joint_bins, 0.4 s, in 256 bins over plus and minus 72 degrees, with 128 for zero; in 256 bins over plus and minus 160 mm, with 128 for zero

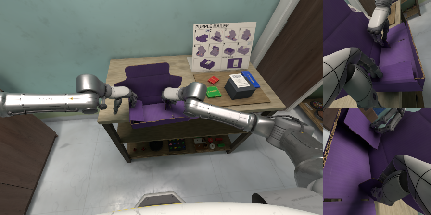R joints 35 42 -58 108 30 -43 4, 631 -89 861, 35 0 -94, 42 89 16, 0, tips 18 46 132, 18 58 135, 7 49 68, -11 47 60. L joints 62 60 -87 117 51 -30 28, 582 120 909, 2 -5 -100, -52 85 -5, 78, tips 7 20 129, 26 -68 136, 8 -79 135, -11 -78 131. Torso joints 786. Base. Head -5 52. Camera 128 -7 1477, 61 -6 -79, -9 -100 0

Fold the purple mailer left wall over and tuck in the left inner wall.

128 128 128 128 128 128 128 0 128 128 128 128 128 128 128 128 128 128 128 128 121 123 137 133 109 99 160 183 128 128 128 126 127 128 128 128 128 128 130 128 128 128 128 128 128 128
